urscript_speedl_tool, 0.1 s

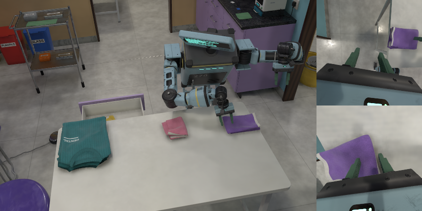R 364 1336 1369, 23 95 -20, -97 22 -6, 52. L 696 1144 1500, -1 93 -37, -100 0 3, 55. Base. Camera 2172, -3 65 76, 100 5 0

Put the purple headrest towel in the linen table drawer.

speedl(in_tool([0.000, 0.000, 0.000, 0.00, 0.00, 0.00]), a=5) # right
rq_move(134) # right
speedl(in_tool([0.000, 0.000, 0.000, 0.00, 0.00, 0.00]), a=5) # left
rq_move(128) # left
set_base([0.000, 0.000, 0.00])
